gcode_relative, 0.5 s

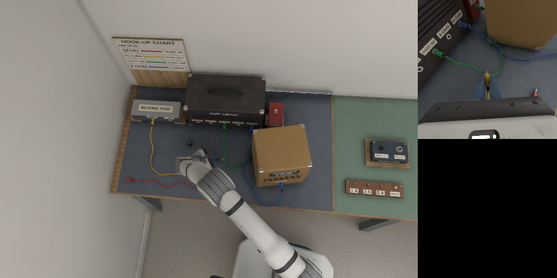R 470 402 62, 45 -48 -76, -75 -66 -3, 11. Base. Camera 40 177 1609, 31 18 -93, 26 -96 -10

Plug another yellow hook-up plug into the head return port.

G91 G1 X54.4 Y36.3 Z0.3 A-0.7 B-0.1 C32.9 S0.0
